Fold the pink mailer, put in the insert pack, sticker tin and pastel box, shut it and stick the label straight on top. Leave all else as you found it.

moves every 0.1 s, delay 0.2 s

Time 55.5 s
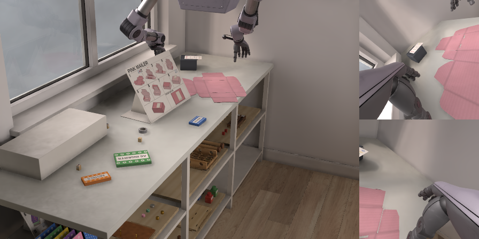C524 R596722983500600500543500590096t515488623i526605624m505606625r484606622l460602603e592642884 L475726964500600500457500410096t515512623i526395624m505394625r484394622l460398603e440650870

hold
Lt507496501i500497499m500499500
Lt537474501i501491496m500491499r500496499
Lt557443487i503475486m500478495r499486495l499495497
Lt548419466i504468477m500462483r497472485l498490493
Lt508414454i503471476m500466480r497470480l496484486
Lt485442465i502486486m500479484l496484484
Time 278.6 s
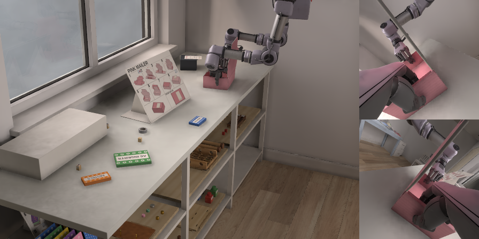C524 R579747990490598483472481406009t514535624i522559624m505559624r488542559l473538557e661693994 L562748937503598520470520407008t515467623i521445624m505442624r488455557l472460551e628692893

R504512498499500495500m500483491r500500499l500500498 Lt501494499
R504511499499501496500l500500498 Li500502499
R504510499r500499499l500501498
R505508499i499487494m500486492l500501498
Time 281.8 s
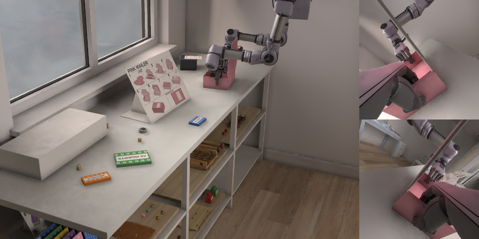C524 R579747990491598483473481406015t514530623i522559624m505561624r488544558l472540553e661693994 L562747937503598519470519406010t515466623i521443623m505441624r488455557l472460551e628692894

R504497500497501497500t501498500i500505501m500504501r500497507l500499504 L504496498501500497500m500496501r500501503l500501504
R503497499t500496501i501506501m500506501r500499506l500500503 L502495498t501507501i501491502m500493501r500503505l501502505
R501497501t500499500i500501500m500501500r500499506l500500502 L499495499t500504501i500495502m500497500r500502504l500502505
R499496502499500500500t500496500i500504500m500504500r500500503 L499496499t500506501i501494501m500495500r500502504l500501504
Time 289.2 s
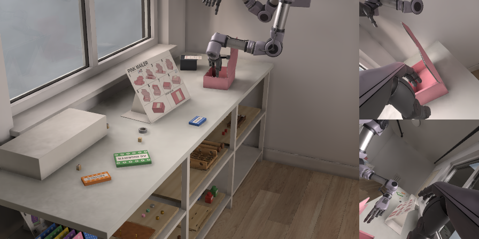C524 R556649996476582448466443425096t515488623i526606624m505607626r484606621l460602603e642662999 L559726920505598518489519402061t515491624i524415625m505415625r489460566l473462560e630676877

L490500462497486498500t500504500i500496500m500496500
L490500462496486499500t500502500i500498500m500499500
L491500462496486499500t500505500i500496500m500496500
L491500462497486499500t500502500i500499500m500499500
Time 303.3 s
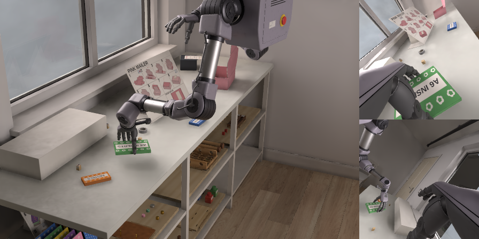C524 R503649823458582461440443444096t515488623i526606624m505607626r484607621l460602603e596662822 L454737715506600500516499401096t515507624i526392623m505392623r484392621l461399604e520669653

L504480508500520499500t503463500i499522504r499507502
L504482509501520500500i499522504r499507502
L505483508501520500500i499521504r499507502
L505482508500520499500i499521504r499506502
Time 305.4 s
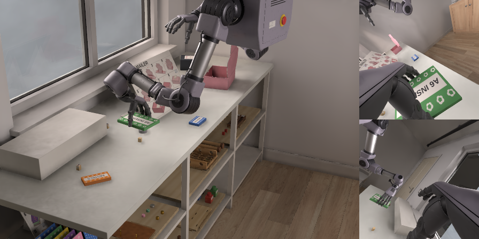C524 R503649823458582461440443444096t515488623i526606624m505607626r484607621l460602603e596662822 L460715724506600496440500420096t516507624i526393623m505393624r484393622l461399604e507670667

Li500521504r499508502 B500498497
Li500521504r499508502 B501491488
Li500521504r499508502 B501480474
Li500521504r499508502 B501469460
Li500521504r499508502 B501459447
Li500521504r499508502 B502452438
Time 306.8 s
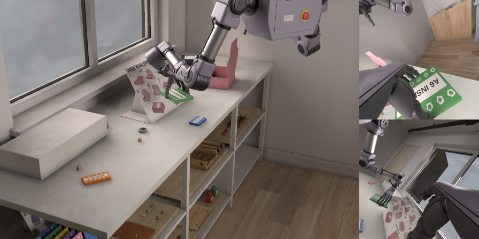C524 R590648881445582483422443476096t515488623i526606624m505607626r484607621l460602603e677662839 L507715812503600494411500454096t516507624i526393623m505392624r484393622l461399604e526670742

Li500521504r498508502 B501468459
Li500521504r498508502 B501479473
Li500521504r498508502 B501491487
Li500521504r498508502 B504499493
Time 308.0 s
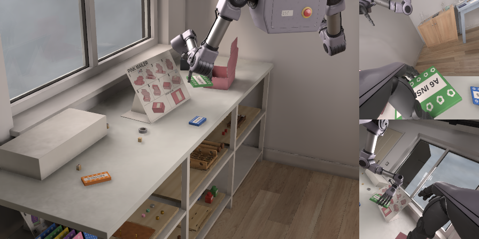C524 R629649908443582500418443499096t515488623i526606624m505607626r484607621l460602603e696662845 L530715864501600493402500481096t516507624i526393623m505392624r484393622l461399604e525670794

Li500521504r498508502 B571518434
Li500521504r498508502 B571518434
Li500521504r498508502 B568518436
Li500521504r498508502 B565517439
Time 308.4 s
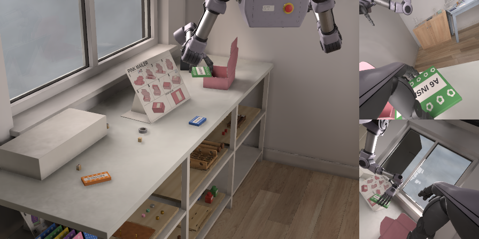C524 R640648931443582510419442514096t515488623i526606624m505607626r484607621l460602603e695662856 L534715906500600493400500499096t515507623i526393623m505393624r484393622l461399604e517670839

Li500521504r498508502 B561516443
Li500521504r498508502 B558515446
Li500521504r498508502 B550514453
Li500521504r498508502 B542512461
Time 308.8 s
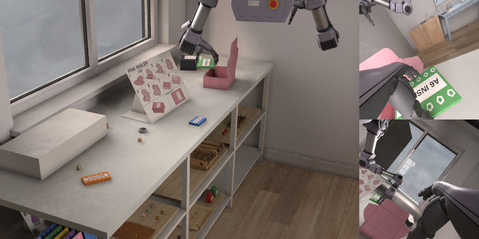C524 R653649949446582520423442528096t515488623i526606624m505607626r484607621l460602603e695662867 L545715943499600493401500517096t515507624i526393623m505393624r484393622l461399604e516670879

Li500521504r498508502 B533510469
Li500521504r498508502 B523507478
Li500521504r498508502 B512504488
Li500521504r498508502
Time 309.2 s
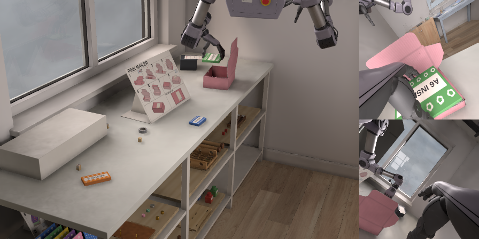C524 R664648961449582526427442536096t515488623i526606624m505607626r484607621l460602603e696662873 L556715967498600493404500528096t516507624i526393623m505392624r484393622l461399604e519670901

Li500521504r498508502
Li501521504r498508502
Li501521504r498508502
Li501521504r498508502
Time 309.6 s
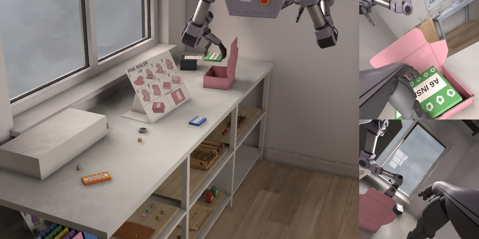C524 R665649961449582526427443536096t515488623i526606624m505607626r484607621l460602603e696662873 L557715967498600493404500528096t515507623i526393623m505393624r484393622l461399604e519670902

Lt502464500i501521504r498508502
Li501521504r497508502
Li501521504r497508502
Li501521504r497508502
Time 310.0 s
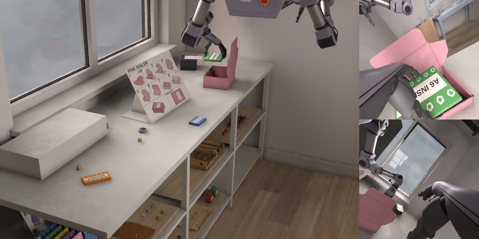C524 R665649961449582526427443536096t515488623i526606624m505607626r484607621l460602603e696662873 L557715967498600493404500528096t516507623i526393623m505393624r484393622l461399604e519670902

Lt501464500i501521504r497508502
L502503499500500499500i501521504r497508502
L510518495498501494500i501521504r497508502
L519535490497501490500i501521504r497508502
L520542490497501490500i501521504r497508502
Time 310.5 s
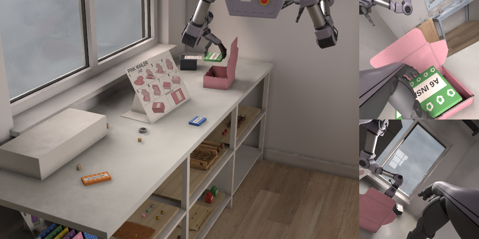C524 R665649961449582526427443536096t515488623i526606624m505607626r484607621l460602603e696662873 L557716967499600493404501528096t516507624i526393623m505392624r484393622l461399604e520671902

L515539493498500494500i501521504r497508502
L508536498500500497500i501521504r497508502
L505535498i501521504r497508502
L502534499501500501500i501521504r497508502
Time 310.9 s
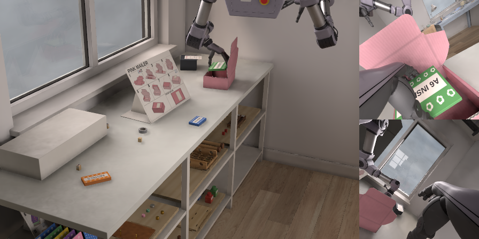C524 R665649961449582526427443536096t515488623i526606624m505607626r484607621l460602603e696662873 L565732964511599489405514529096t516507624i526393623m505393624r484393622l461399604e528673902

L501533500501500502500i501521504r497508502
L500528500501500503500i501521504r497509502
L500522500502500504500i501521504r497508502
L501516500503500507500i501521504r497508502
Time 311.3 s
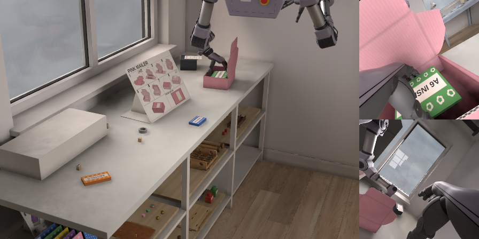C524 R665649961449582526427443536096t515488623i526606624m505607626r484607621l460602603e696662873 L566748963509599490405512529096t516507623i526393623m505393624r484393622l461399604e534673905

L501512500503500509500i501521504r497508502
L502506500502500507500i501521504r497508502
L500502500501500503500i501521504r497508502
Li501522504m500511501r497509502
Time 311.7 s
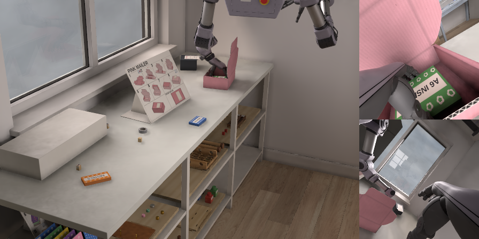C524 R665649961449582526427443536096t515488623i526606624m505607626r484607621l460602603e696662873 L566753963500600493404502529096t516507624i526393623m505392624r484393622l461399604e538674904

L500500500500500499500t501468501i501520504m500510501r497508502
L500499500t501474501i502516503m500508501r497507502
Lt500482502i502511503m500505501r498505501
L500500500499500499500t500494501i501504501m500502500r499502500l500499500
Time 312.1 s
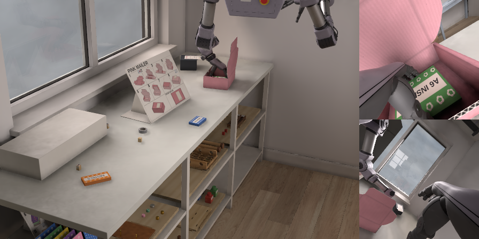C524 R665649961449582526427443536096t515488623i526606624m505607626r484607621l460602603e696662873 L566753963499600493404501529096t516508623i526393623m505393624r484393622l461399604e538674904

Lt500501500i500499500m500499500r500499499
L500500500500500498500t500501500i500499499m500499499l500499499
L500499499t500501500i500499499m500499499r500499500l500499499
L500498499499500498500i500499499m500498498r500498499
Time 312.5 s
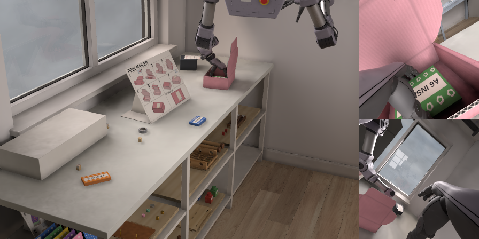C524 R665649961449582526427443536096t515488623i526606624m505607626r484607621l460602603e696662873 L566753963500600492404502529096t516510623i526390622m505391623r484391621l461399604e538674905

L500497500499500497500t500501500i500497498m500496497r500497498l499497498
L499491501498500495500t500502500m500495497l499497498
L498483501498500493500t500501500i500501501m500497499r500501501l500501501
L498473501498500494500t500499500i500503502r500503502
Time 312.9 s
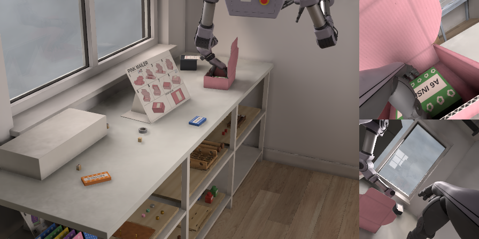C524 R665649961449582526427443536096t515488623i526606624m505607626r484607621l460602603e696662873 L566751963505599491405507529096t516512623i527388620m505388620r483388619l460396602e536673905

L498465500499500496500i500498499m500498500r500502501l500501501
L499458500499500499500i500499500m500502502r500504502l500501500
L498455501500500502500t499504498i500501501m500503503r500499499l499497498
L497462505500500504500i500501501m500501501
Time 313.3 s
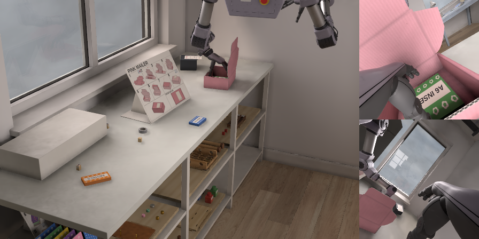C524 R665649961449582526427443536096t515488623i526606624m505607626r484607621l460602603e696662873 L565740963511599490405513529096t516511623i527388620m505386620r484391620l460397603e529673902

L496473509500500505500t500501499i500499499m500499499
L497485512500500504500t500501499m500498498r500498499l500498499
L498494513499499503500t500503499m500499500r500498499l500498498
L498499512499499503500t500508496i500496498m500497498r499494496l499495496
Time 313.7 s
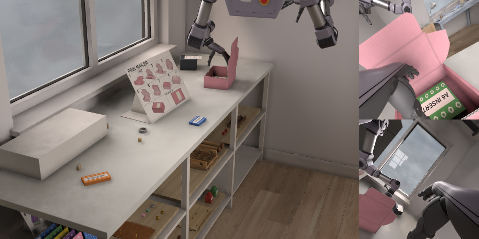C524 R665649961449582526427443536096t515488623i526606624m505607626r484607621l460602603e696662873 L564726966505599490405508529096t515514621i527388621m505387621r483390620l460395601e527672903

L498500512499500503500t500506497i500498499m500499499r500496498l499496497
L497501511t500507497i500496497m500496497r499495496l499494495
L497501511500500502500t500502499i500499499m500498499r500499499l499497498
L497501512500500503500t500505498i500496497m500496497r500496497l499494495
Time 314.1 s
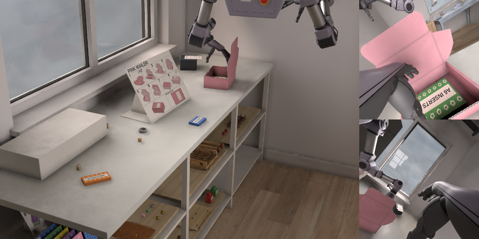C524 R665649961449582526427443536096t515488623i526606624m505607626r484607621l460602603e696662873 L563725971501599489404504529096t515521618i527385619m505385620r483385617l459392599e530671908

L498501512t500503499i500497499m500498499l499497497
L498501512500499502500t500506497i501495496m500495496r499494496l499496496
L497501511499499503500t500508493i501493494m500492494r499493494l499496496
Lt500511491i501491492m500490492r499492493l498491491
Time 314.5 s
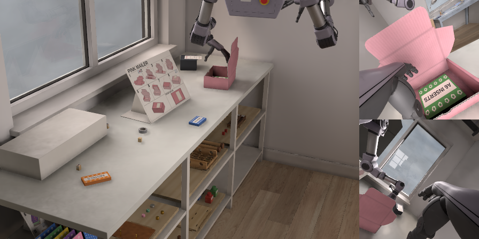C524 R665649961449582526427443536096t515488623i526606624m505607626r484607621l460602603e696662873 L562726975499599489404502529096t515525617i527381616m505381617r483381613l458388596e532670913

L500500503t500514489i501489491m500489491r499490491l497488487
hold
hold
L500500500l499497496
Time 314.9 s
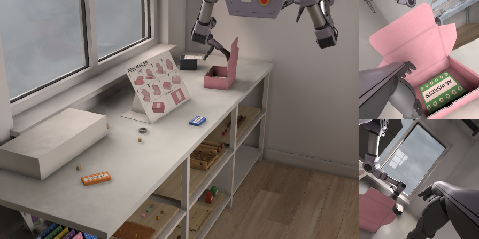C524 R665649961449582526427443536096t515488623i526606624m505607626r484607621l460602603e696662873 L561726978496599488404500528096t515534611i529370606m505368607r481369604l456379587e533669915

hold
Lt500498502i500503504m500502501
Lt500491508i499511511m500508507r500504504l500501501
Lt500482513i498518515m500514512r501511511l501506507
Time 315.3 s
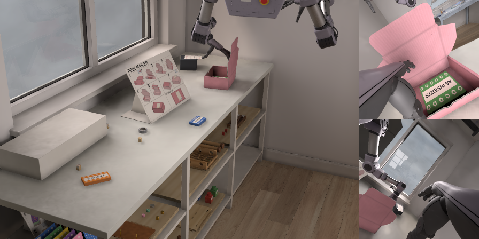C524 R665649961449582526427443536096t515488623i526606624m505607626r484607621l460602603e696662873 L561726978496599488404500528096t515537608i529369607m505368606r481367602l455375582e533669915

Lt500479513i498519513m500521516r502520516l503514515
Lt500484508i498516509m500515511r502521515l504515515
Lt500491504i499510505m500513507l504516513
Lr501508504l502510507
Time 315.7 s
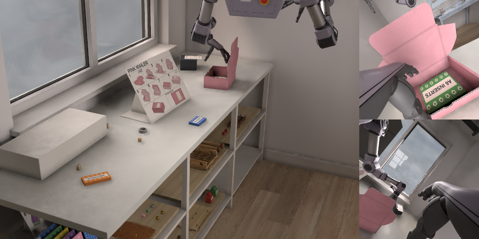C524 R665649961449582526427443536096t515488623i526606624m505607626r484607621l460602603e696662873 L561726978496599488404500528096t515516622i526389622m505387622r483386618l458387596e533669915

Lr500503501
hold
Ll500501501 B497500499
B491500498
B483500497
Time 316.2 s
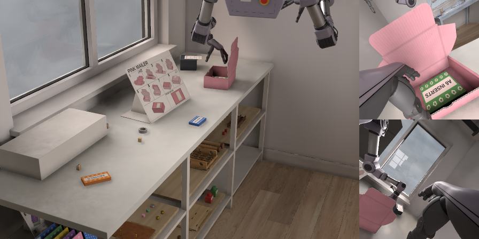C524 R665649961449582526427443536096t515488623i526606624m505607626r484607621l460602603e696662872 L561726978496599488404500528096t515512623i526394624m505394625r484394622l460397603e533669915

B475499496
B468499494
B462500493
B457500492
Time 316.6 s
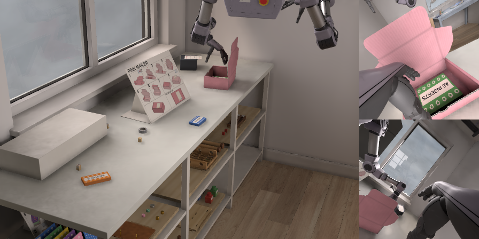C524 R664648953449582526427443537096t515488623i526606624m505607626r484607621l460602603e694662862 L560726971496599488404500529096t515512623i526394624m505394625r484394622l460398603e531669906

B451500491
B446499490
B440499489
B436499488
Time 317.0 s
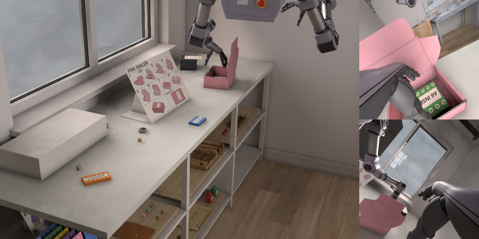C524 R661648934450582528428443539096t515488623i526606624m505607626r484607621l460602603e688662841 L558726954496599488405500531096t515512623i526394624m505394625r484394622l460398603e527669889

B432500487
B428500486
B425500486
B425499486
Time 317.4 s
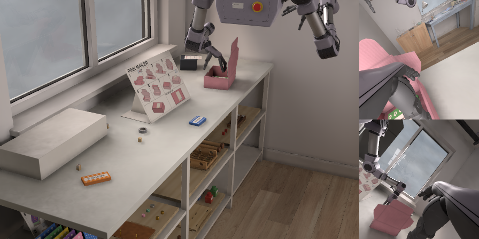C524 R656648906451582529429443541096t515488623i526606624m505607626r484607621l460602603e680662812 L554726930496599488406500535096t515512623i526394624m505394625r484394622l460398603e520669865

B423499486
B422499485
B423500485
B423500485
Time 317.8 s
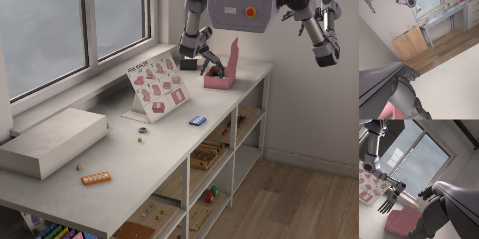C524 R649649873452582531431443544096t515488623i526606624m505607626r484607621l460602603e669662778 L548726901495599488408500538096t515512623i526394624m505394625r484394622l460398603e512669839

B426500487
B427499487
B430499487
B433500487
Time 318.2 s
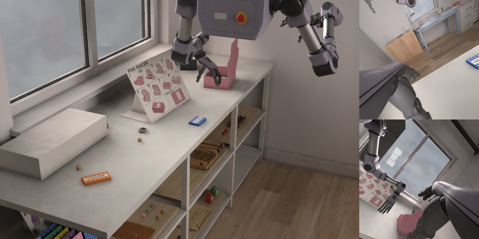C524 R641649841453582533433443547096t515488623i526606624m505607626r484607621l460602603e657662746 L541726874495599489409500542096t515512623i526394624m505394625r484394622l460398603e502669812

B438500488
B442500489
B447499490
B453499491
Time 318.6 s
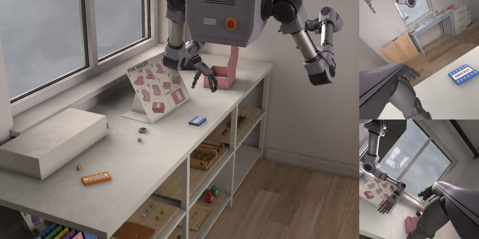C524 R632649814454582535435443549096t515488623i526606624m505607626r484607621l460602603e646662719 L533726850494599489411500545096t515512623i526394624m505394625r484394622l460398603e494669791

B459499492
B465500494
B472500495
B479500496
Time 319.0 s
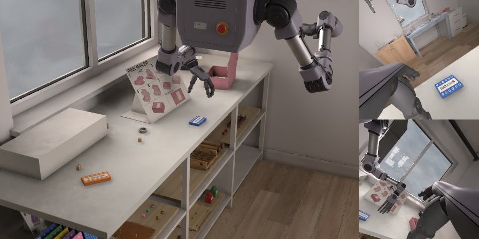C524 R626649795455582536436443551096t515488623i526606624m505607626r484607621l460602603e638662701 L528726833494599489412500547096t515512623i526394624m505394625r484394622l460398603e487669776

B486500497
B493500499
hold
hold
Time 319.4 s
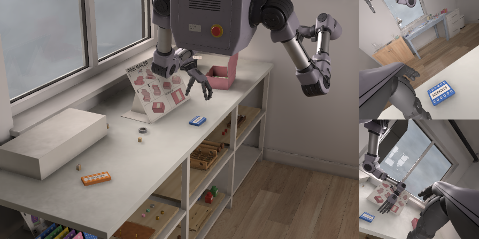C524 R623649787456582536437443552096t515488623i526606624m505607626r484607621l460602603e634662694 L525726826494599489412500548096t515512623i526394624m505394625r484394622l460398603e485669771

hold
hold
L501511492t500498501i500501500m500502500r500501500
L502521484t500496501i500504501m500505500r500504500l501503502
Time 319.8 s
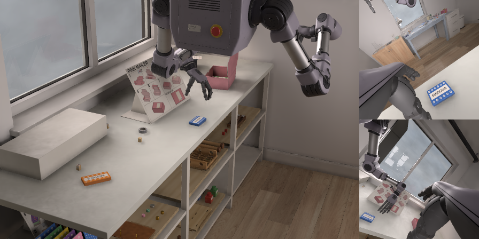C524 R623649787456582536436443552096t515488623i526606624m505607626r484607621l460602603e635662694 L526726826494599489412500548096t515512623i526394624m505394625r484394622l460398603e485669771

L502528477t500496501i500505501m500505500r500505500
L502527479t500494502i500506502r501506500l501504502
L502527480t500480504i499512502m500505501r500505500l501504502
L503525481t499498500i500502499m500504500r500501500l500501500
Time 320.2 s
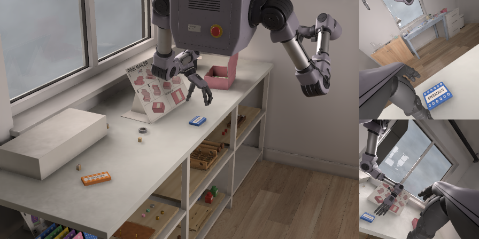C524 R623649787456582536436443552096t515488623i526606624m505607626r484607621l460602603e634662694 L526735820494599489412500548095t515508624i525399625m505398625r484398622l461401605e486672765

L501516488t500499500i500498499m500502500r500501500l500501501
L501506495t500485500i500505501m500506500r500501500
Lt500504499i500499500m500501500l500499500
Lt500501500i500501500m500501500l500501500
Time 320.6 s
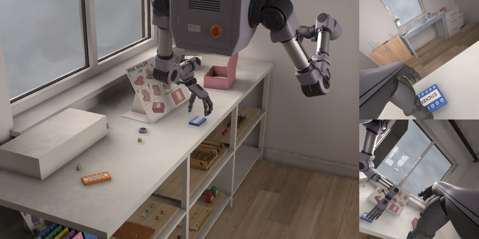C524 R623649787456582536436443552096t515488623i526606624m505607626r484607621l460602603e634662694 L527743813494599489412500548083t515500626i525403626m505403625r485402622l461403606e487673761

L500501500t500511498i501495499r500501500l500499499
L500510501t500506498i500497499r500502500l500501501
L500519501t500498500i500501500m500502500r500504500l501503502
L500523500t500502499i500499499r500501500
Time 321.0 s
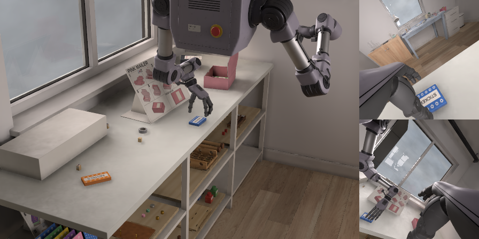C524 R623649787456582536436443552096t515488623i526606624m505607626r484607621l460602603e634662694 L527743813494599489412500548082t515501625i525404626m505405625r485403622l461403606e487673761

L500521500t500498500i500503500m500503500r500503500l500501501
L500516500t500498499i500504500m500503500r500504500l500502501
L500511500i500505500l501503501
Lt500499500i500501500m500501500
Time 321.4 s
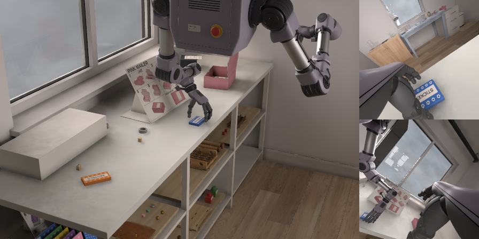C524 R623649787456582536436443552096t515488623i526606624m505607626r484607621l460602603e634662694 L527752814494599489412500548080t515501625i525405626m505407625r485406622l462407608e491672764

L500502500t500489501i500505500m500504500
Lt501480500i499510500m500506500
Lt501480499i499510500m500507500r500503500l500502501
Lt501477496i499513499m500510500
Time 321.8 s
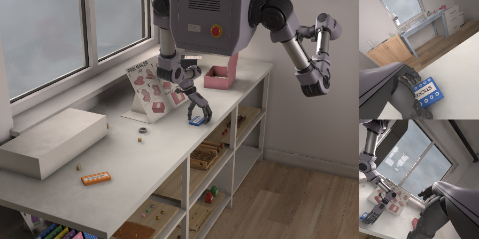C524 R623649787456582536436443552096t515488623i526606624m505607626r484607621l460602603e634662694 L527754813494599489412501548068t515493625i524411626m505409625r485409622l463410608e491672764

Lt499512500i500497500m500500501
Lt500516500i500497500
Lt500517499i500496500
Lt500505499i500499500
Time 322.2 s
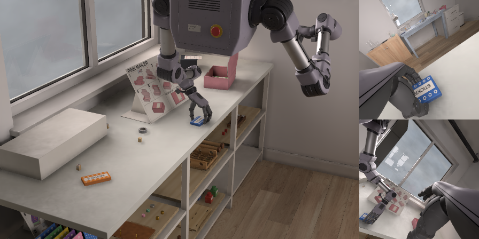C524 R623649787456582536436443552096t515488623i526606624m505607626r484607621l460602603e634662694 L527754814495599489412501548060t515488625i524414626m505413625r486412622l463411609e491672764

Lt500499500i500501500m500502501r500502500l500501500
Lt500494501i500504500r500503500l501503500
Lt500494500i500501500m500501500
Lt501484500i500506500m500504500
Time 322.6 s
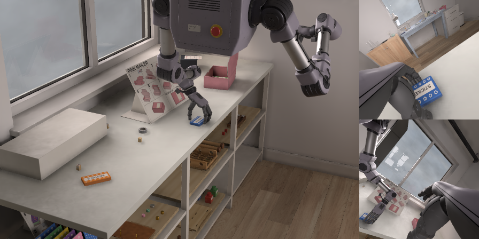C524 R623649787456582536436443552096t515488623i526606624m505607626r484607621l460602603e634662694 L527754814495599489412501548070t515497624i524412626m505413625r486413622l464413610e491672764

Lt501473497i499513499m500509499
Lt502471495i499516498m500511499
Lt500502500i500500499m500500501l500502500
Lt500506500i500501500m500503501r500504500
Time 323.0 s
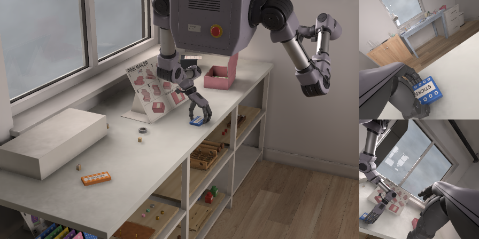C524 R623649787456582536436443552096t515488623i526606624m505607626r484607621l460602603e634662694 L528754814495599489412501548054t515484624i524416626m505415625r486414622l464415609e491672764

Lt500498500i500502501m500501501r500501500
Lt501483498i499507500m500503500r500502500l501504500
Lt502471494i499514498m500507499r500503500
Lt503465490i498519497m500510498r500506500
